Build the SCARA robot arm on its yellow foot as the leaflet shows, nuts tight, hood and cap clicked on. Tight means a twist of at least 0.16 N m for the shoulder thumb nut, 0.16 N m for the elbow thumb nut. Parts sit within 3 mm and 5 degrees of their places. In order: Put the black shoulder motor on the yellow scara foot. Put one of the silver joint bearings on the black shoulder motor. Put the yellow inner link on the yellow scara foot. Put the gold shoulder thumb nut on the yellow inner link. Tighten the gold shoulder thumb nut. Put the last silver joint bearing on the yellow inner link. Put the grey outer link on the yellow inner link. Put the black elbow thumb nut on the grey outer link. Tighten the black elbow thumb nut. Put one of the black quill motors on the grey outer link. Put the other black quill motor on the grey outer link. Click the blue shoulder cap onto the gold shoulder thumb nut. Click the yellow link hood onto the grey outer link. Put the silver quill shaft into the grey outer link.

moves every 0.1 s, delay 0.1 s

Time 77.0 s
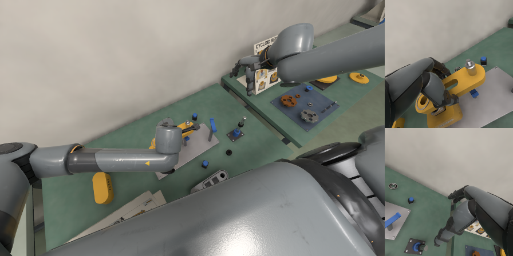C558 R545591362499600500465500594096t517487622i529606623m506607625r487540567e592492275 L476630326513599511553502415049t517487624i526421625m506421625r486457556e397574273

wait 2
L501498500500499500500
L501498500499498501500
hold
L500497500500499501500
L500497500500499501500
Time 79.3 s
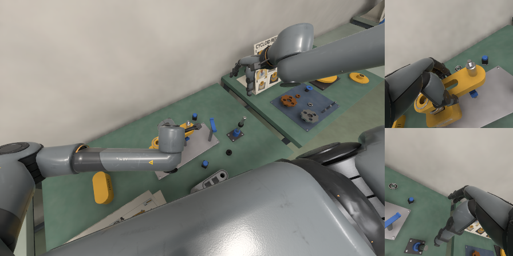C558 R545591362499600500465500594096t517487622i529606623m506607625r487540567e592492275 L477632326511599510556502417049t516487624i526421625m506421625r486457556e399576274

L499504500
L499505499
L499504500
L500503500
L500503500
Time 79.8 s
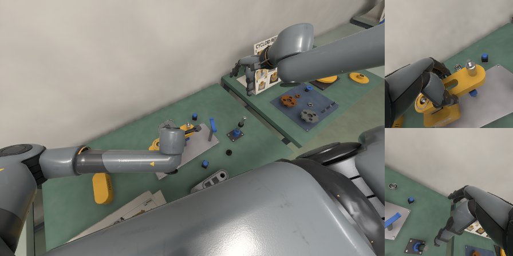C558 R545591362499600500465500594096t517487622i529606623m506607625r487540567e592492275 L477635327512599510556502417049t517487624i526421624m506421625r486457556e400577273

L500504500
L500504500
L500498499
hold
hold
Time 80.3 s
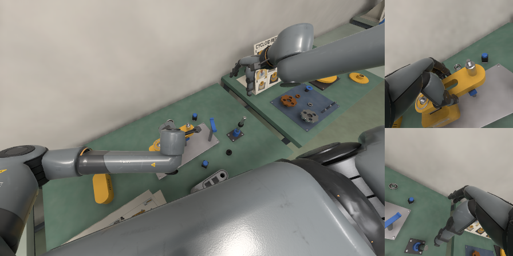C558 R545591362499600500465500594096t517487622i529606623m506607625r487540567e592492276 L477637327512599510556502417049t517487624i526421624m506421625r486457556e400578274

hold
L499498500
hold
L500500500t504461489i499519496m499519494
Lt501483498i500508499m500508498
L500501500t500501500i500499500m500499500
Lt500501500i500499500
L500500499t500501500i500498500m500498500
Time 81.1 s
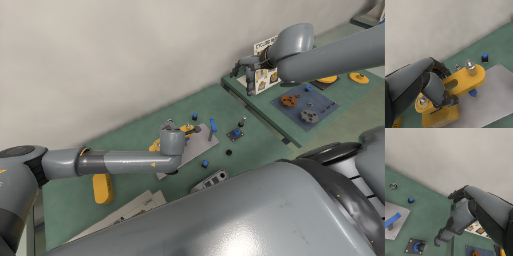C558 R545591362499600500465500594096t517487622i529606623m506607625r487540567e592492275 L477637327512599510556502417053t516489624i527420624m506420625r486457556e400578273

L500496499t500501500i500498500m500498500
L500491499t500503499i500496500m500496500
L499481500500501500500t500508499i501491500m500491500r500501505
L498472501500503501500t500507500i501491500r500503506
L490467506499508501500t500504501i500496500m500496500r500502507e484476499
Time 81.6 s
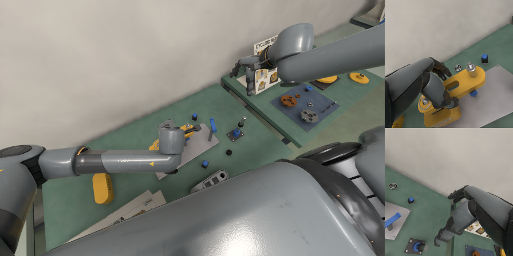C558 R545591362499600500465500594096t517487622i529606623m506607625r487540567e592492275 L476633326512599510555502417062t516493623i527414625m506414625r486457557e399577273

L478466512499514501500t500500501r500501505e472467490
L465475518499518501500i500502500m500501500r500500504e465466478
L457489522499519501500i500501500e465471470
L452498525500519501500e470474468
L452500526500518501500e476475471
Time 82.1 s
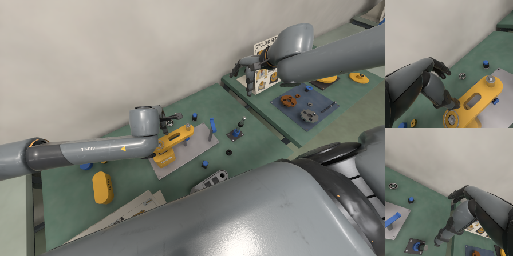C558 R545591362499600500465500594096t517487622i529606623m506607625r487540567e592492275 L461619335511599505529501404069t516496624i527411625m506411625r487460566e382560262

L452500525500518501500e482476475
L452500524500518501500e487477480
L450500519500518501500
L448500512500518501500
L447500502501518501500
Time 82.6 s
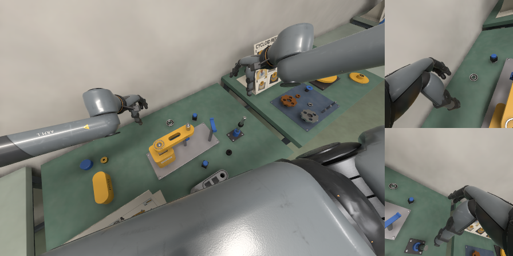C558 R545591362499600500465500594096t517487622i529606623m506607625r487540567e592492275 L434619346510600500495501400069t516496624i527411625m506411625r487460566e375547251

L447499494501518501500
L450499484501518502500
L454499476501519502500
L458500469500519502500
L461501464500518502500
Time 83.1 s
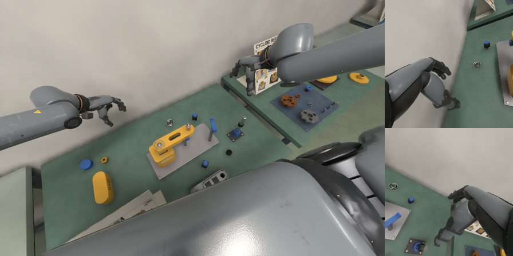C558 R545591362499600500465500594096t517487622i529606623m506607625r487540567e592492275 L408619339507600499462502407069t516496624i527411625m506411625r487460566e372535237

L464503461500518502500
L465506460499519502500
L467514462499520501500
L470523465500519501500e499505491
L475534471500519501500e499509501
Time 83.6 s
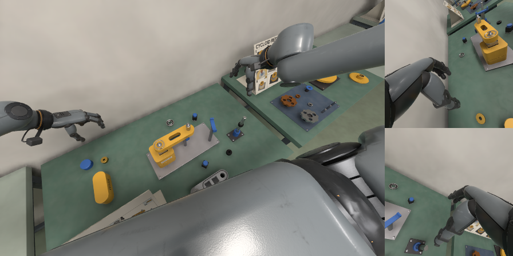C558 R545591362499600500465500594096t517487622i529606623m506607625r487540567e592492276 L390622321504600498436501423069t516496624i527411625m506411625r487460566e371535226

L481542478500519501500
L488549485500519501500
L494552491501519502500
L498553496501519502500
L500551499501518501500
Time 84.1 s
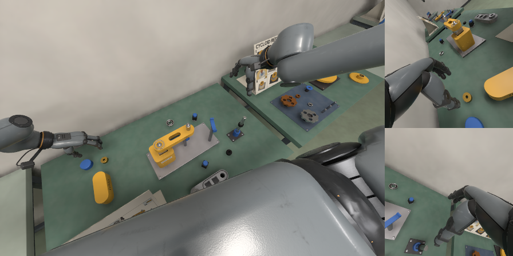C558 R545591362499600500465500594096t517487622i529606623m506607625r487540567e592492275 L381644310501600499414501450069t516496624i527411625m506411625r487460566e370545231

L501542500501514501500e507530523
L501532499501511501500e507521518
L500517500501506501500
hold
L500500500500500501500
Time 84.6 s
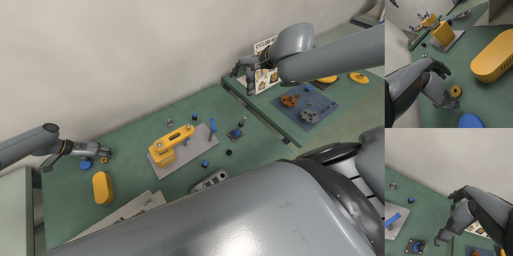C558 R545591362499600500465500594096t517487622i529606623m506607625r487540567e592492275 L381664309501600500404501471069t516496624i527411625m506411625r487460566e373560241

L500499500
hold
hold
hold
hold
L498507501t500498500i500505500m500504500
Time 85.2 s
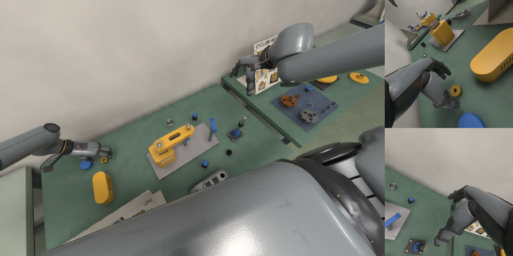C558 R545591362499600500465500594096t517487622i529606623m506607625r487540567e592492275 L381664310500600500404500471069t516496624i527411625m506411625r487460566e373560242

L496514502t500492500i499510500m500510500
L498517502t500490500i499512500m500512500
L499515501t500491500i500505500m500505500
L500508500t500492500i500504500m500505500
Lt501492499i500505500m500506499
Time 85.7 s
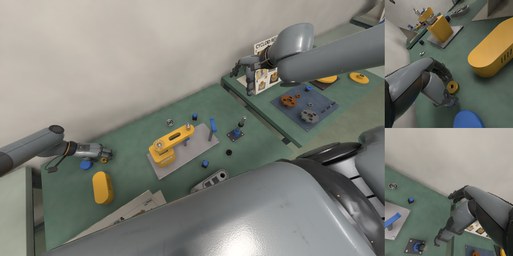C558 R545591362499600500465500594096t517487622i529606623m506607625r487540567e592492275 L380670310500600500404500471049t516487624i526422625m506421625r487460566e375565244

Lt500501500i500502500m500503500
Lt500498500i500501500m500502500
Li500503500m500502500
Lt500495500i500505500m500505500
Lt500495500i500505500m500505500
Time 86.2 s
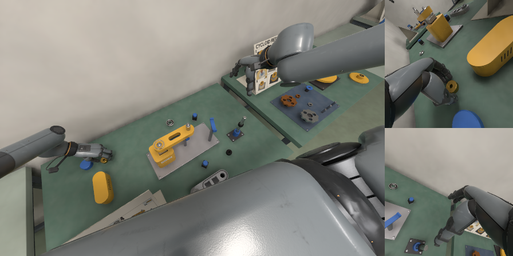C558 R545591362499600500465500594096t517487622i529606623m506607625r487540567e592492275 L380671310500600500404500471040t517482624i526425625m506426625r487460566e375565244

Lt500495500i500505500m500505500
Lt500495500i500505500m500505500
Lt500495500i500499500m500505500
Lt500500499i500499500m500505500
Lt500496499i500504499m500502499
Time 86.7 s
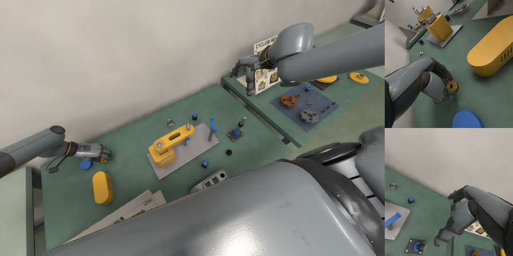C558 R545591362499600500465500594096t517487622i529606623m506607625r487540567e592492275 L380671310500600500404500471028t517477624i526431625m506433625r487460566e375565244

Lt501489498i499507499m500504498r500500498
Lt501486498i499507499m500504498r500500497
L500499500t501487497
L500491500500501500500i499507498m500505498r500500497
L500480500r500500497
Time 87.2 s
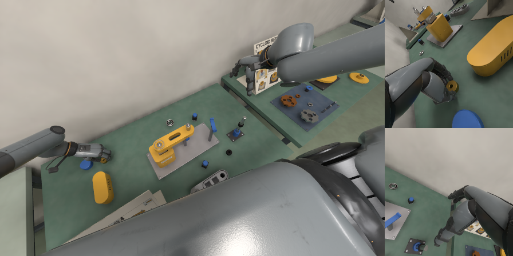C558 R545591362499600500465500594096t517487622i529606623m506607625r487540567e592492275 L380671310500600500404500471026t516475624i525431625m506434625r487460564e375565244

L501466500500502500500t502487497m500506498e492477492
L504456500500503500500r500500497e492469490
L510451500500504499500t502485497i499508499m500506498
L517452501500504499500t502483496i499509498m500507497r500499497
L526457502500504500500
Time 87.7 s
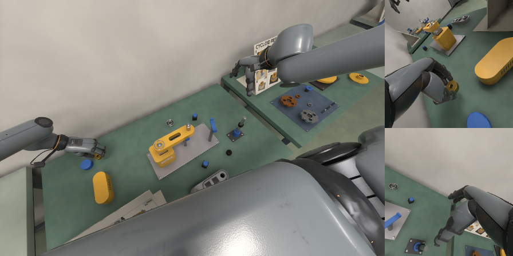C558 R546592362500600500465500594096t517487622i529606623m506607625r487540567e593493276 L382653310500600500403500476026t517475624i525431625m506434624r487460559e372553239

L533462502500504500500
L541469502499504499500r500499499
L545477503499503499500e501487502
L549483503500503500500
L550487503500504500500
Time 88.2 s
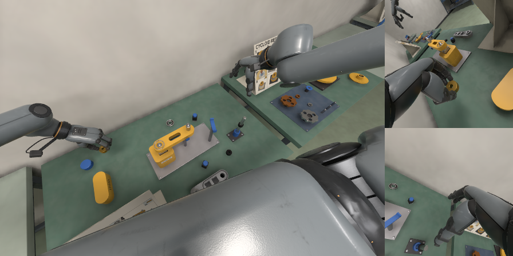C558 R545591362499600500465500594096t517487622i529606623m506607625r487540567e592492276 L401634312500600500402500482025t517475624i525432625m506435624r487458557e371543235

L551489502500504499500
L551491502500504499500
L551490503500504500500e504499518
L551490503500504500500e506497523
L551490503500503499500
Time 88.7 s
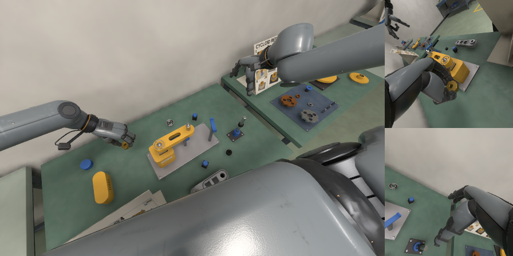C558 R545591362500600500465500594096t517487622i529606623m506607625r487540567e592492275 L428629313500600500401500489025t517475624i525432625m506435624r487458557e372542242

L551490502500503499500
L550490502500504500500
L547492502500504500500e511501527
L535499502e510502522
L521506501501501499500e507504514
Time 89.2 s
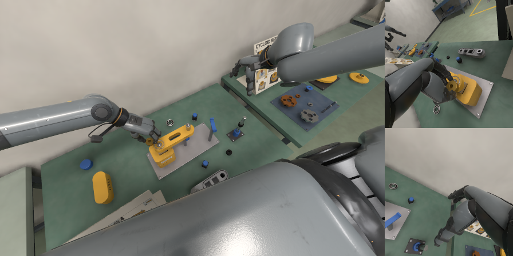C558 R545591362500600500465500594096t517487622i529606623m506607625r487540567e592492275 L454624315499600500400499496025t517475624i525432625m506435624r487458557e377542256

L509506500501501499500
hold
hold
hold
hold
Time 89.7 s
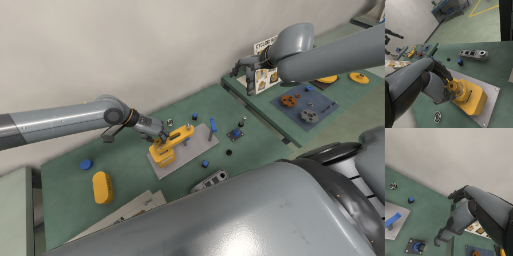C558 R545591362499600500465500594096t517487622i529606623m506607625r487540567e592492275 L460625316500600500400500498025t517475624i525432625m506435624r487458557e379543260

hold
L500501500499500500500
L500503501
L500504501499500501500
L500505500
